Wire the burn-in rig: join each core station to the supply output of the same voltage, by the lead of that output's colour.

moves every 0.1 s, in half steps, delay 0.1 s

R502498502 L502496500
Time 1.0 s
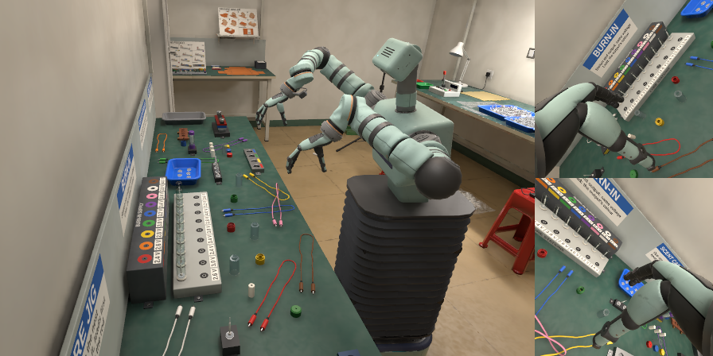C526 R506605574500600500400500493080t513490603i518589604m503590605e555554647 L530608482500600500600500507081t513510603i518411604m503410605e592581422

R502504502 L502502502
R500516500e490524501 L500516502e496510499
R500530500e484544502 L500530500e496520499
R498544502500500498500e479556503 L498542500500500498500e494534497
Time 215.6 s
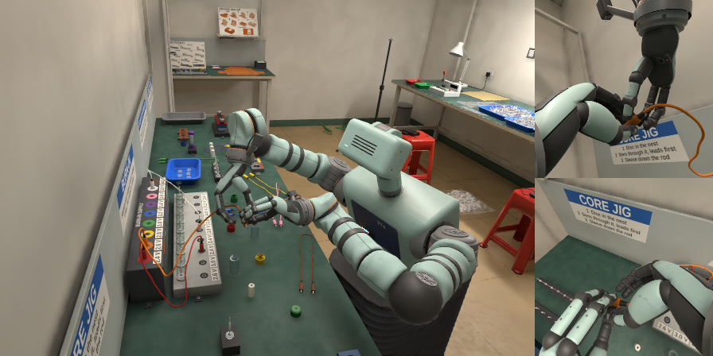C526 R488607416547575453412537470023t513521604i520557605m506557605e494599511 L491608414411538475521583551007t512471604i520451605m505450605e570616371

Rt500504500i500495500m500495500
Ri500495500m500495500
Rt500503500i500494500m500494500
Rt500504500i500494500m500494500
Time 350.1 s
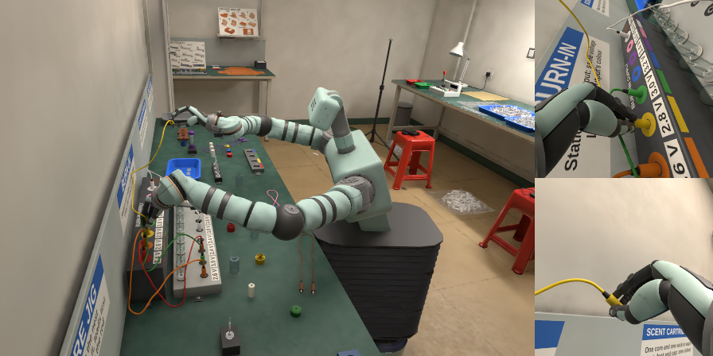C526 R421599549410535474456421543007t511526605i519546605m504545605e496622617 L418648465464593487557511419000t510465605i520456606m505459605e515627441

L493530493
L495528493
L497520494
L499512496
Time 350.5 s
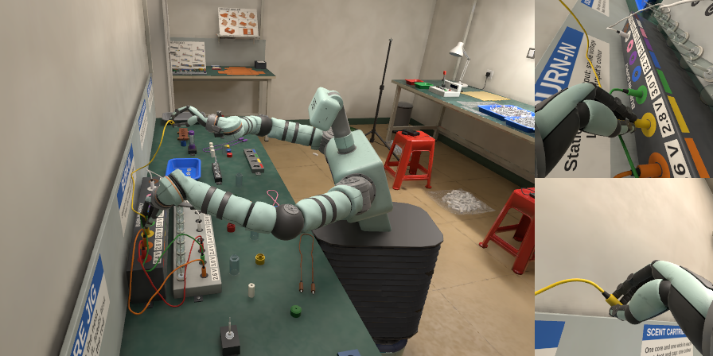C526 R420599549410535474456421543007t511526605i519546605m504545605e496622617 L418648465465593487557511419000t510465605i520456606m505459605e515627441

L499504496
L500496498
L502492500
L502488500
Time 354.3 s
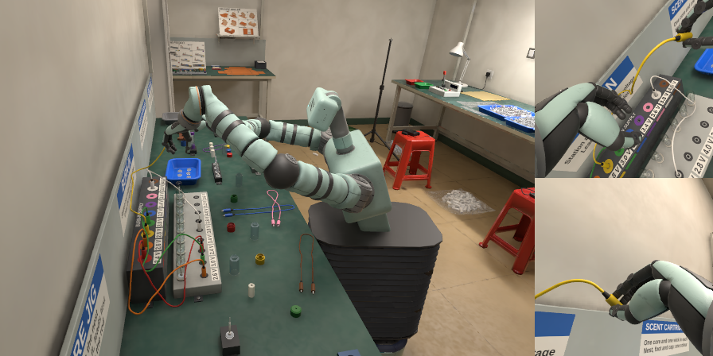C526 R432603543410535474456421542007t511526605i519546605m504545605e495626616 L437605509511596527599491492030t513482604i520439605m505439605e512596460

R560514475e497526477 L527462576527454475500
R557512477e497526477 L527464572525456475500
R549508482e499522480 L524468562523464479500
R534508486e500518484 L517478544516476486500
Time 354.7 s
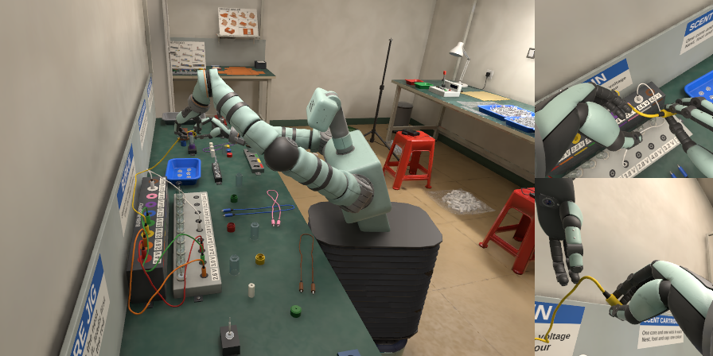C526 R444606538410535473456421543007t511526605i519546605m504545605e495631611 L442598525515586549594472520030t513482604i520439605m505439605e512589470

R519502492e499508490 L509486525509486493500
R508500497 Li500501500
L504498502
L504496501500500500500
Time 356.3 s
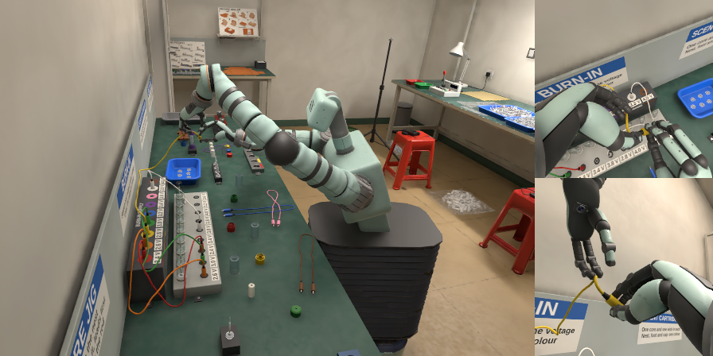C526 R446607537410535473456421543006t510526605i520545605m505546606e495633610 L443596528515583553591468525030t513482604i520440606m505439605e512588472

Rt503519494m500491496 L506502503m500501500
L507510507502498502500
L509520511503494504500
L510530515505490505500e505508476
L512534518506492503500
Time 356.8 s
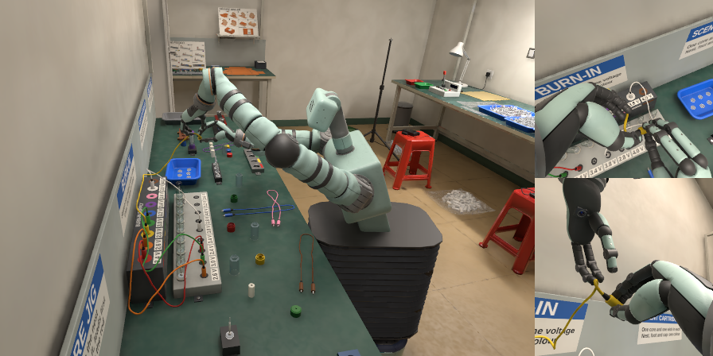C526 R446607537410535473456421543006t510526605i520544604m507546606e495632610 L444600530511583555591469527030t513482604i520440605m505439605e513589467

L512530518504494502500
Rt505519494i498493498m498491495 L508522515
L503512510
L503504506
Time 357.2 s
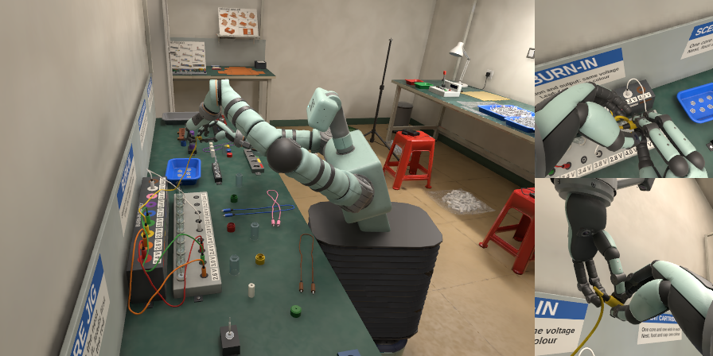C526 R446607537410535473456421543006t510526605i520544605m507546606e495632610 L445606533508582557591470530030t513482604i520439605m505440605e513590465

hold
hold
Lt500497500i500502500m500504500
Rt506519493 Lt500495500i500504500m500505500
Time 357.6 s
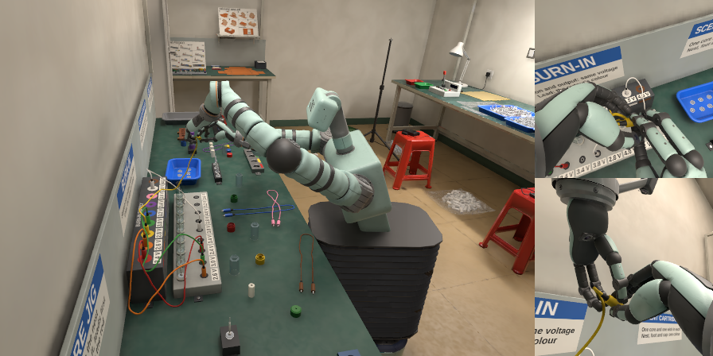C526 R446607537410535473456421543006t510526605i520544605m506546606e495632610 L446607533508582557591470530029t513482604i520440605m505440605e513590465

L502498502m500505500
Lt500496500i500504500m500505500
Lt500496500i500504500m500505500
Lt500496500i500504500m500505500
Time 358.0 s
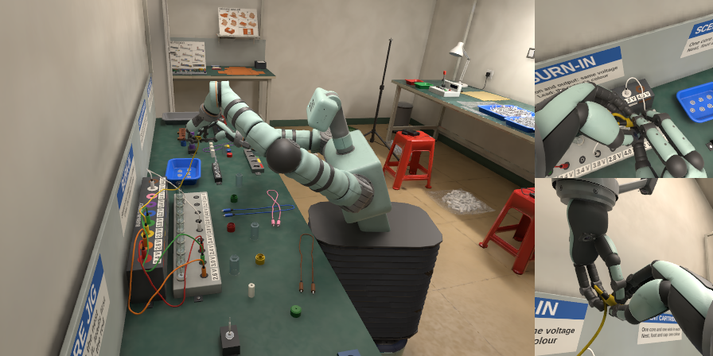C526 R446607537410535473456421543006t511526605i520545606m506546606e495632610 L445607533508582557591470530019t513477604i520444605m505446605e513590465

Lt500496500i500504500m500505500
Lt500496500i500504500m500506500
Lt500496500i500504500m500506499
Rt503519494m498490496 Lt499495500i500504500m500507499
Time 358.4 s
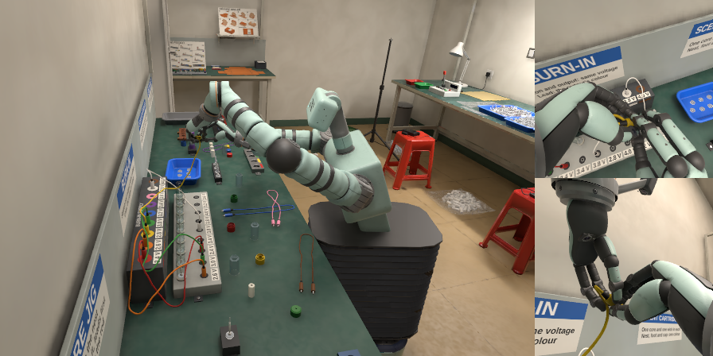C526 R446607537410535473456421543006t511526604i520545606m506546606e495632610 L445607533508582557591470530011t513473605i520449605m505450606e513590465

Lt499500500i500505500m500502499
Lt500495498i499502499m500504498
Lt500489497i499505498m499507497
Lt501485495i498506497m499510496
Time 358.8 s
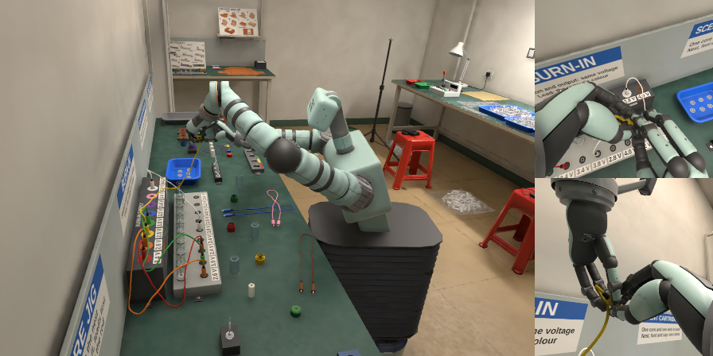C526 R446607537410535473456421543007t511526605i520545606m505546606e495632610 L445607533508582557591470530008t513472605i520451605m506451606e513590465

hold
hold
Rt503520494m500490495
Rt503517495i499494498m500493496 Li499507498
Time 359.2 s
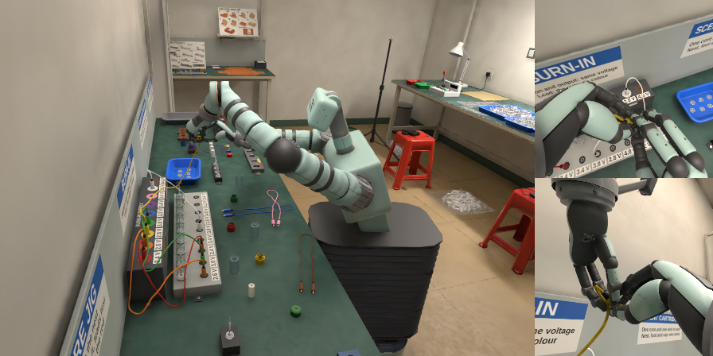C526 R446607537410535473456421543006t511526605i520545606m505545606e495632610 L445607533508582557591470530006t513470604i520451605m505452606e513590465

Rt502508498i500502499m500501498
Rt502499499i501509500m500509499
Rt501496499i501510499m500510499
Rt501495500i499509500m500509500
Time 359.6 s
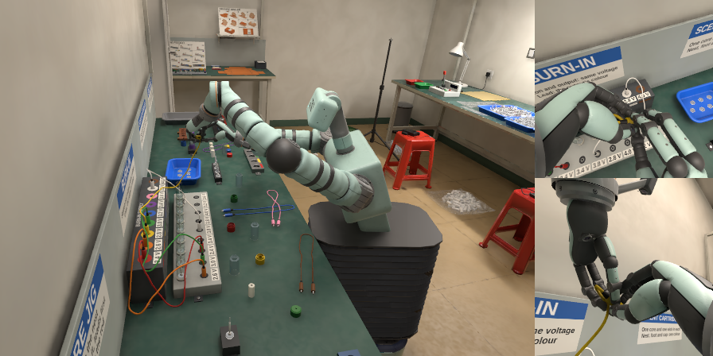C526 R446607537410535473456421543012t512526604i521550605m506551605e495632610 L445607533508582557591470530005t513469604i520450605m505453606e513590465

Rt501495500i499504500m500504500 Lt500490497i499506498m500506497
Lt500494498i499504499m500504498
Rt502496501m500499500
R508496503
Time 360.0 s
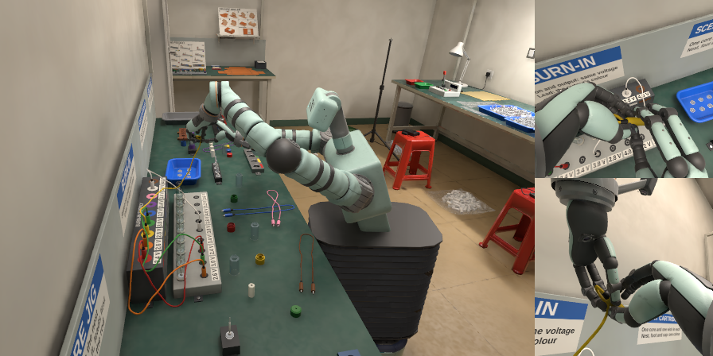C526 R446607537410535473456421543020t512523604i520556605m506557605e495632610 L445607533508582557591470530006t513470604i520450606m505453606e513590465

R514492504
R525488507 L504498501500500502500
R539484513t500501500 L502500498498502502500
R542484519502500496500 L502510496491512505500
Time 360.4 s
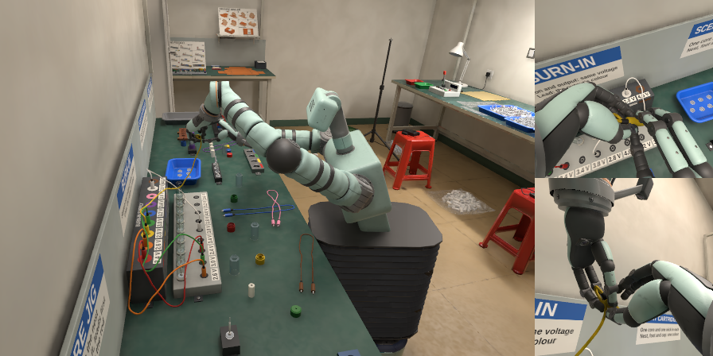C526 R450606538410535473456421543023t513520605i520556605m506556605e495634610 L445607533507582557591471530005t513470604i520450606m505455604e513591464

R537490525505498491500t499502500e500506516 L503524492480522512500t500494499
R530502536510494483500e500506532 L502536486472530517500t501493498
R522512547513492475500e502510545 L502544482465536518500t501492498i499506498m500502499
R515518554516490472500 L504548482463540520500t501491497m500503499
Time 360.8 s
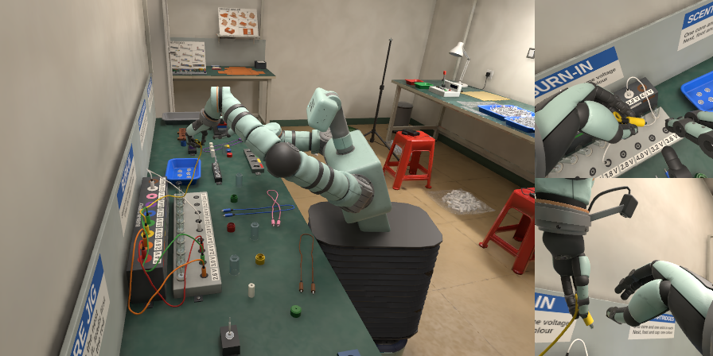C526 R457606544415545473447423537021t513522605i520556605m506556605e495636615 L445615530509591541597483516004t513469604i520450606m505456604e512594462

R513520556518488468500 L504548482463540521500
R513522556518488466500 L505550480463540521500
R513520556518490468500 L505550478461540521500
R511522554518490468500e512496552 L505550480461540519500
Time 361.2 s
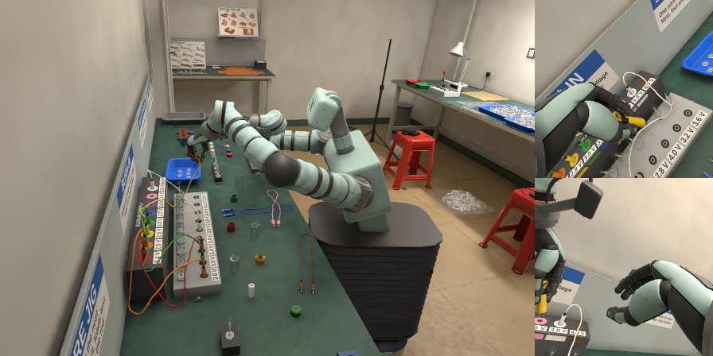C526 R460612557431568473427435521021t513522605i520556605m506556605e496638626 L445626524501599512599500488003t513469604i520450606m505456604e512600457

R511522554518490468500e513492554 L505550480463540520500
R513522556518490466500 L507552479463540521500
R513522554516488466500 L507554479463540521500
R512522552516488468500 L506556483465536518500
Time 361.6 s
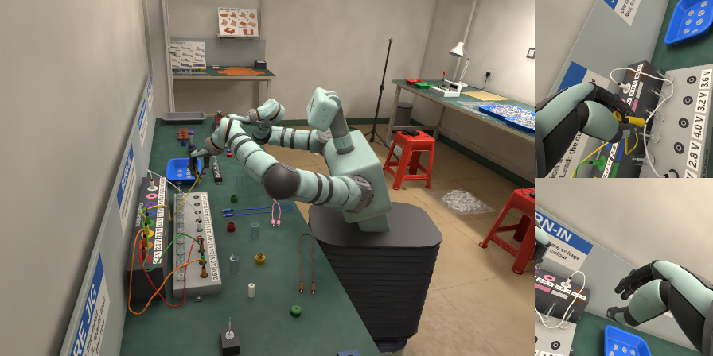C526 R463618569452585479412453507021t513522605i520556605m506556605e500636638 L446639519484598485590508456003t513469604i520450606m505456604e513606451

R512522552518488468500 L506562485472530513500
R511522554518488466500 L503570490483518508500
R511524554518488466500e518494535 L502574496491508505500
R512524552518490468500e517496528 L502568498e490528499
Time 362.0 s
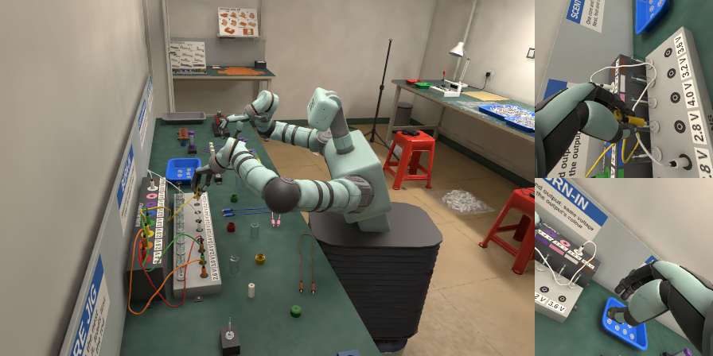C526 R465625581477597488403476493021t513522605i520556605m506556605e505633648 L446654515471591472579506439003t512469604i521450606m505457604e512614448

R510522548518490470500 L502556500
R509514537513492475500 L504538501
R507510525508494483500 L504524501
R504504515 L502508500
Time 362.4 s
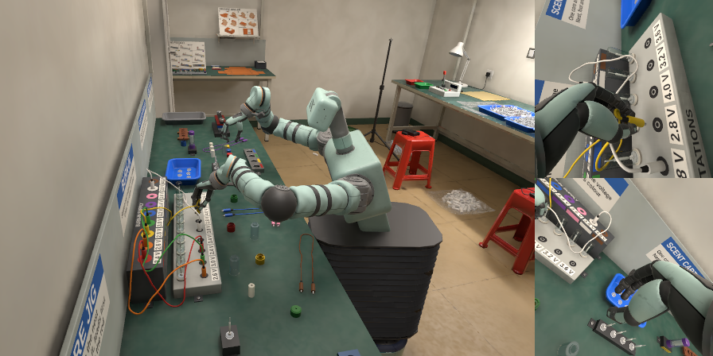C526 R468630591497600498401497485021t513522605i520556605m506556605e508630653 L446665515471591471579506439002t512468604i521450606m505457604e511617448

R503500504502500498500
L502498500
hold
R502496500500500500500
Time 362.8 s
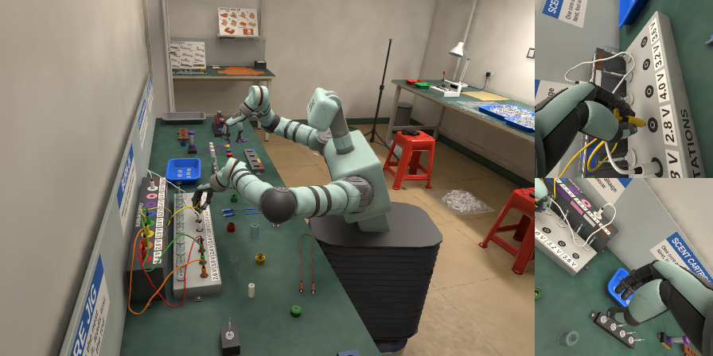C526 R468630592500600500401500484021t513522605i520556605m506556605e509630653 L446666515471591471579506439002t512468604i521450606m505457604e511618448

hold
hold
L500494498
hold
hold
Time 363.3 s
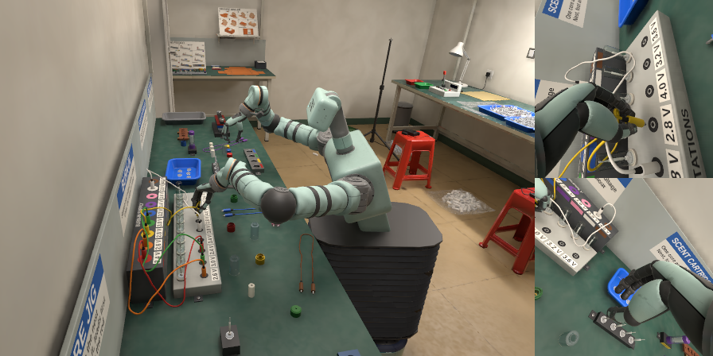C526 R468630592500600500401500484021t513522605i520556605m506556605e509630653 L446666515471591471579506439002t512468604i521450606m505457604e511618448

L502502496511500491500
L501506492524500485500
L499506490526500485500
L499506490522500487500
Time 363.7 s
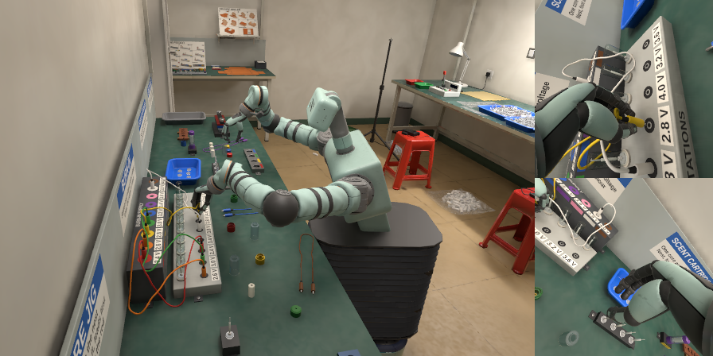C526 R468630592500600500401500484021t513522605i520556605m506556605e509630653 L446668514479596484579507440002t512468604i521450606m505457604e513619445

L501508496
L500506498504500499500
L502502500
hold
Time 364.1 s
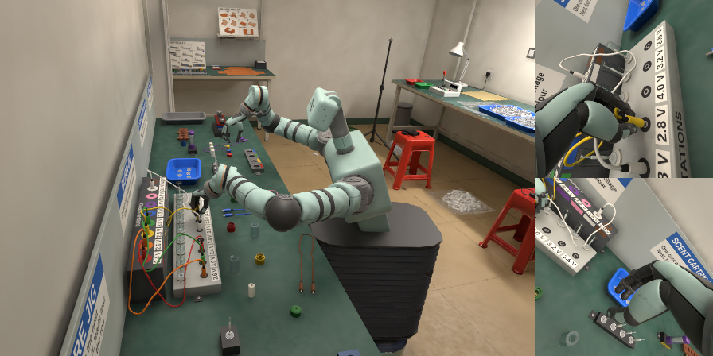C526 R468630592500600500401500484021t513522605i520556605m506556605e509630653 L445669514482598489580508440002t512468604i521449606m505458604e514621443

Lt502492498i498507498
Lt502490497i498508497
L502498500500500498500t502488496i498510497m500503499
L498500498503500492500t502487495m500503498
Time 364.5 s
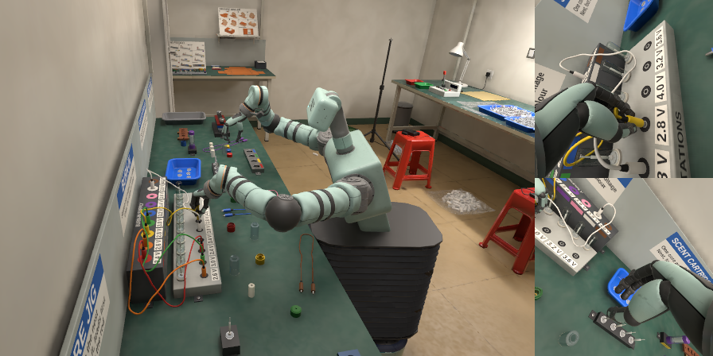C526 R468630592500600500401500484021t513522605i520556605m506556605e508630653 L445669514483598490580508440001t512467604i520449606m505458604e514621444

L496502498506500487500i498511496m500504498
L498502502496500487500i498512496
L499502506482500496500
L507504505486500514500
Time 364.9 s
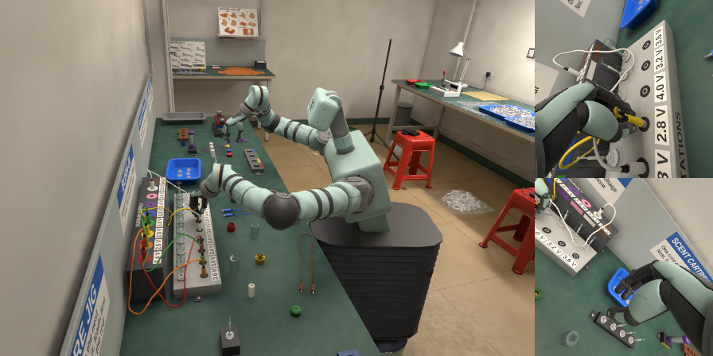C526 R468630592500600500401500484021t513522605i520556605m506556605e508630653 L445670514490598486580500440000t512466604i522449606m506459603e512620446

L514504498498500532500
L511504491513502524500
L504506488524502505500
L493506491514500482500
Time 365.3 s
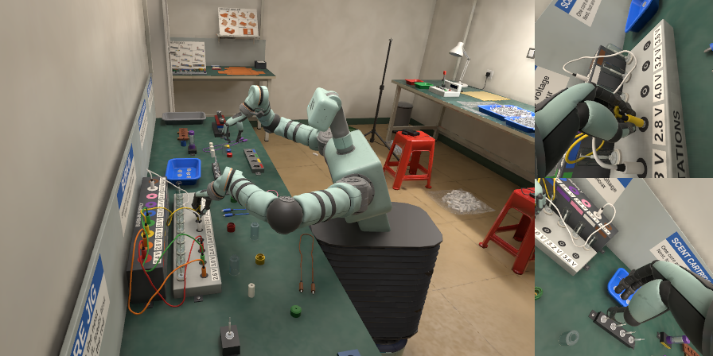C526 R468630592500600500401500484021t513522605i520556605m506556605e508630653 L446670514476597493579516440000t512466603i522450606m506459603e516622441

L488506496502500466500
L493506505487502474500e471484537
L499506508477502493500
L504504502489500509500
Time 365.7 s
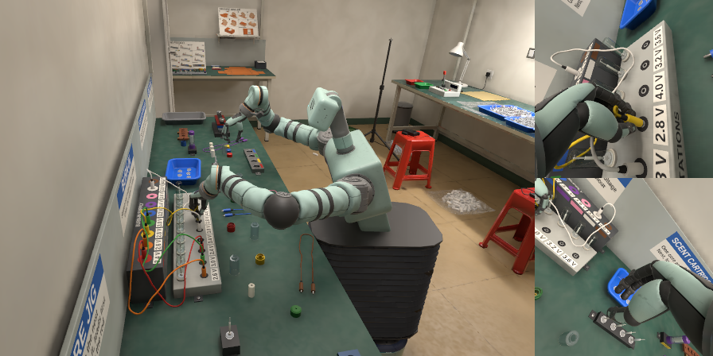C526 R468630592500600500401500484021t513522605i520556605m506556605e509630653 L445671514491599487580499440000t511466603i522450606m506459603e512619447

L509504495504500517500t503487496i497510497
L507504493507500511500
L504504497503500504500
hold
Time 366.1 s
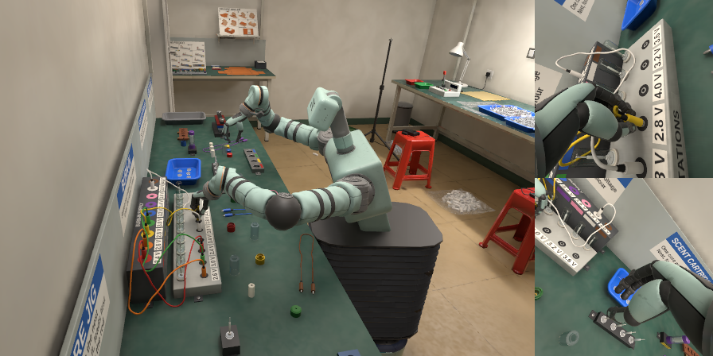C526 R468630592500600500401500484021t513522605i520556605m506556605e509630653 L445671514483598490579508440000t511466604i522449606m506459603e514620444

hold
L502502498t503487495i497512496m499504498
L502500500
L502498500t502493497i497508497m499500500
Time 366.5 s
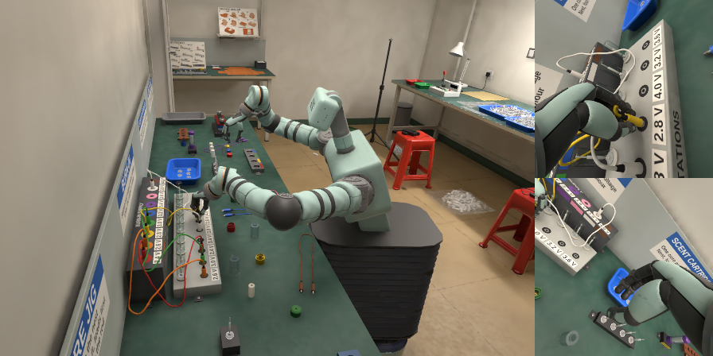C526 R468630592500600500401500484021t513522605i520556605m506556605e509630653 L445671514483598490579508440000t511466604i522449606m505459603e514620444

Lt502503499i498501498m500492501
L502500498t502510501i499497499m501487502
Lt502510501i499496499m501487502
Lt501509501i499496500
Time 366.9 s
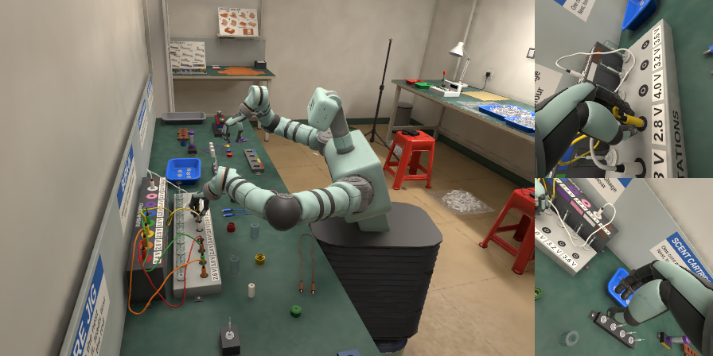C526 R468630592500600500401500484021t513522605i520556605m506556605e509630653 L445671514483598490579507440014t513473604i520447605m505447605e514620444

Lt500504500m500497500
Lt500501500i500499500
hold
Li500501500
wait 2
L502488502
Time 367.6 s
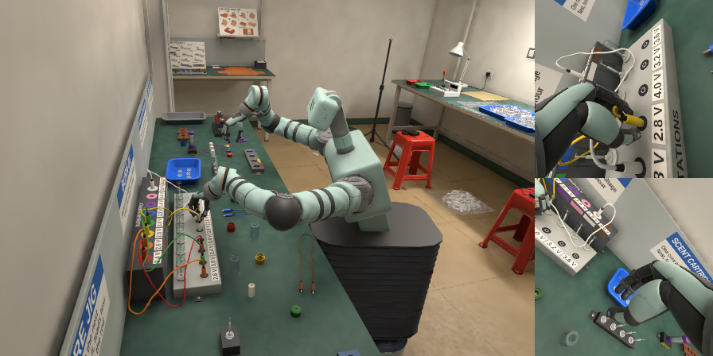C526 R468630592500600500401500484021t513522605i520556605m506556605e509630653 L445671514483598490579507440020t513477604i520445605m505445605e514620444

L503480504
L503478506
L501478504
L502484502
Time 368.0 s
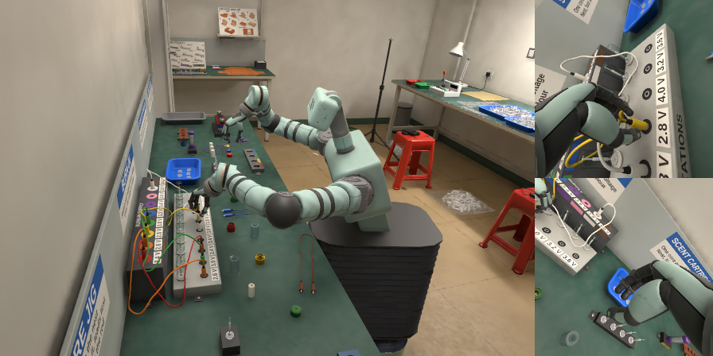C526 R468630592500600500401500484021t513522605i520556605m506556605e509630653 L446667515483598490579507440020t513477604i520445605m505445605e514618444

hold
hold
Lt500497500i500502500m500503500
Lt500495500i500505500m500505500
Lt500495500m500505500
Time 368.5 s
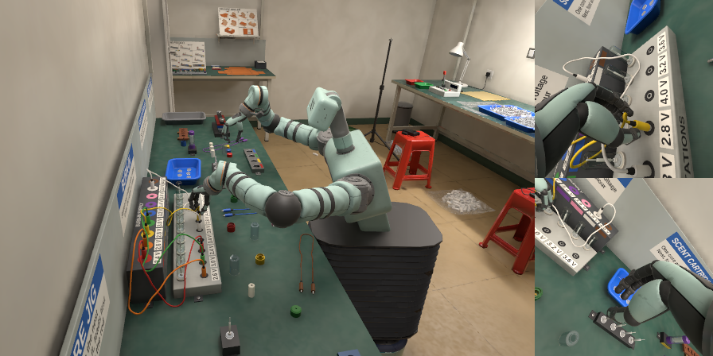C526 R468630592500600500401500484021t513522605i520556605m506556605e509630653 L446667515483598490579507440015t513475605i520447605m505447605e514618444

Lt500495500i500505500m500505500
Lt500496500i500505500m500505500
Lt500496500i500505500m500505500
Lt500499500i500506500m500505500
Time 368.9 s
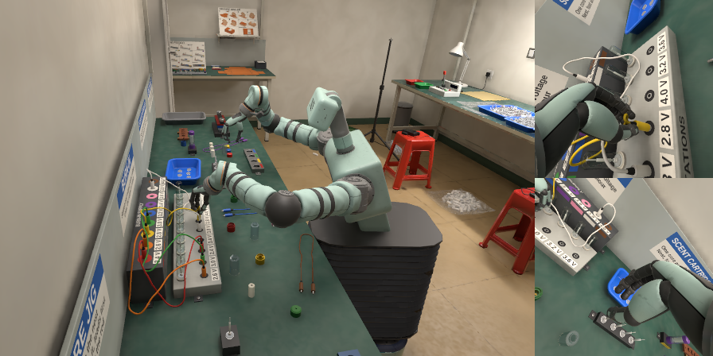C526 R468630592500600500401500484021t513522605i520556605m506556605e509630653 L446667515483598490579507440005t513470605i520452606m506453606e514618444

Lt500501500i500506500m500506500
Li500507499m500506500
Li499507498m500506500
Lt500493498i499504498m500502498
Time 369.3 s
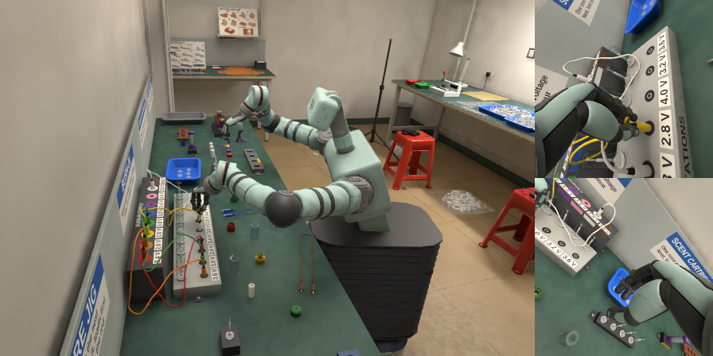C526 R468630592500600500401500484021t513522605i520556605m506556605e509630653 L445667515483598490579507440002t512473605i521458606m506459606e514618444

Lt501488497i498505498m499503497
Lt501487496m499503497
L502502500
L502506498t502488497
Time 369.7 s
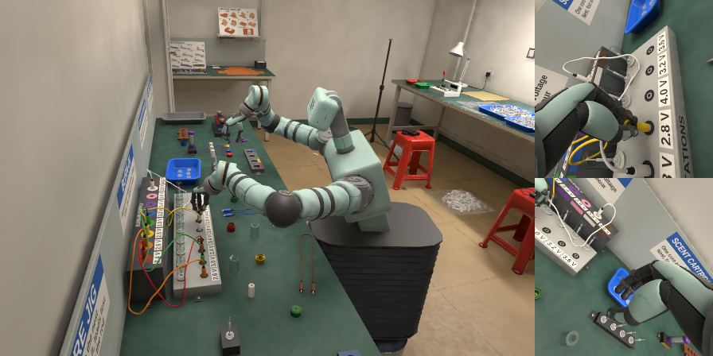C526 R468630592500600500401500484021t513522605i520556605m506556605e509630653 L446667515483598490579507440000t511471605i520460605m505460605e514618444

hold
L500504500t502487497i499503499m500504499
Lt502486496m500504498
Li499504498
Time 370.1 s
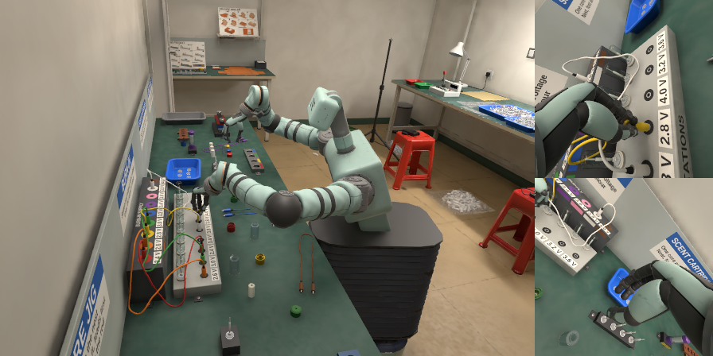C526 R468630592500600500401500484021t513522605i520556605m506556605e509630653 L446667515483598490579507440000t511471605i520460605m506460605e514618444

Lt503485495m499505498
L498508502
L496510503
L496516501
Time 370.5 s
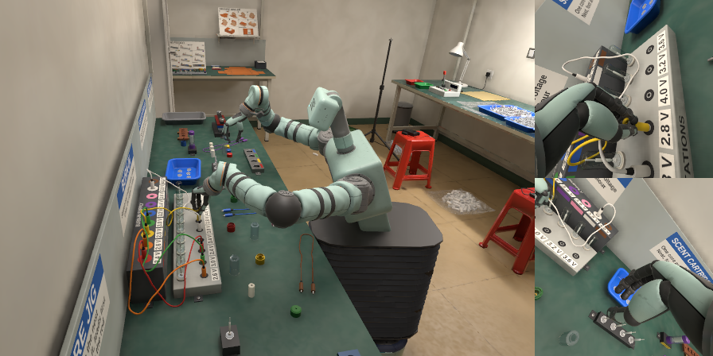C526 R468630592500600500401500484021t513522605i520556605m506556605e509630653 L445667515483598490579508440000t511470605i520461604m505461604e513619445

L498520498
L497518496
L495518495
L494520497
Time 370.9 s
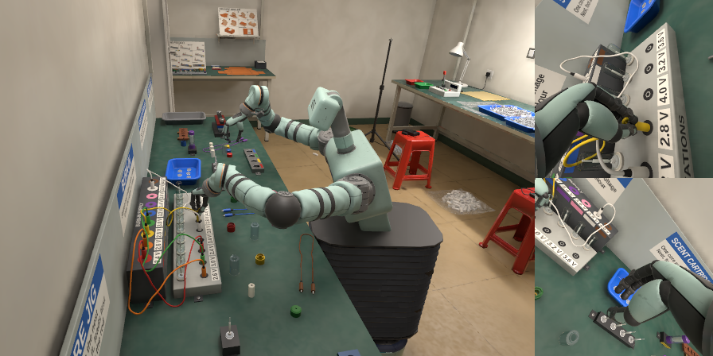C526 R469630592499600500401499484021t513522605i520556605m506556605e509630653 L445668515483598490579508440000t511469605i521461604m505462604e513620445

L496522501
L502524500
L506526497
L505526493
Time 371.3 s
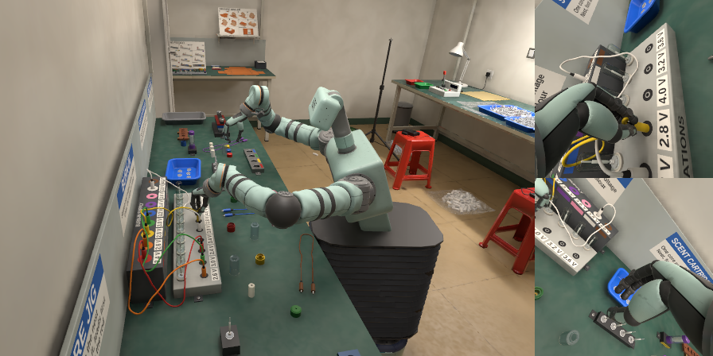C526 R468630592500600500401500484021t513522605i520556605m506556605e508631653 L445669515482598490579508440000t510469604i521461604m505463603e513620445

L503528490t503491498i498502500m500500501
L499528492
L495528493
hold
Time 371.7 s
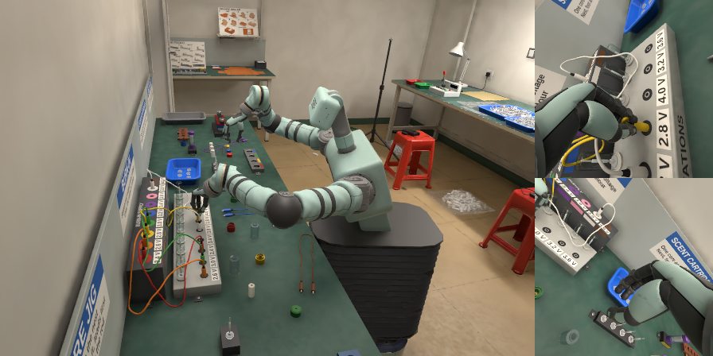C526 R469630593499600500401499484021t513522605i520556605m506556605e508631653 L445669515482598490579508440000t510469605i520460605m505463603e513620445

L497528496
L499520496
L500510498
L500504500
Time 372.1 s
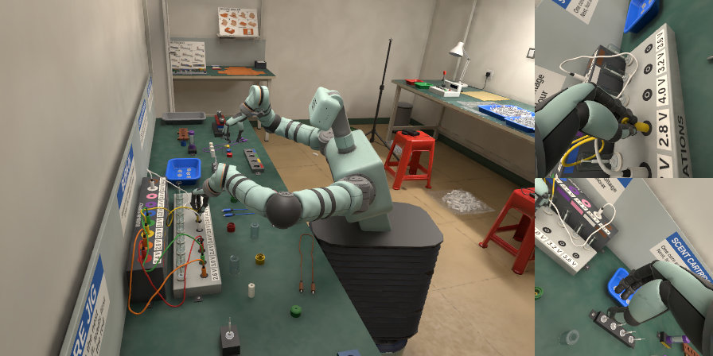C526 R468630592500600500401500484021t513522605i520556605m506556605e508631653 L445669515483598490579507440000t511469605i520460605m505463604e513620445

L500496500
L502490500t503489497i499504499
L502488502t503489496i499505498m500501498
L502488502t503487496i498506498m500503498
